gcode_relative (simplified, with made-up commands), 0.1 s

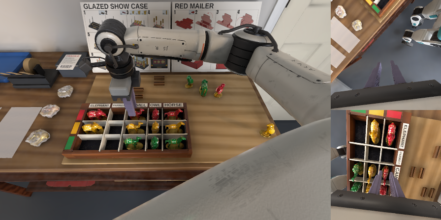R 491 -69 83, 0 0 -100, 91 -42 0, 25. L 329 382 241, 0 0 -100, -88 -48 0, 32. Base. Head -25 53. Camera 138 -31 518, 55 -26 -80, -42 -91 0

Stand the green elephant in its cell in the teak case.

T1 G91 G1 X0.8 Y-17.1 Z9.6 A0.2 B0.3 C3.0 S45.0
